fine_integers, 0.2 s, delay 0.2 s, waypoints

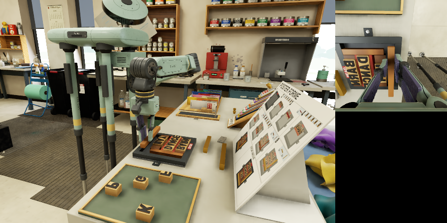R 468 -463 59, 0 6 -100, -100 0 0, 16. Base. Camera 750 -1104 365, -29 91 -29, 95 31 2
46801,-46326,5919,-21901,21964,609,1636,0,0,0

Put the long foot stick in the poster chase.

46978,-46304,4652,-21900,21977,611,1060,11,42,-2
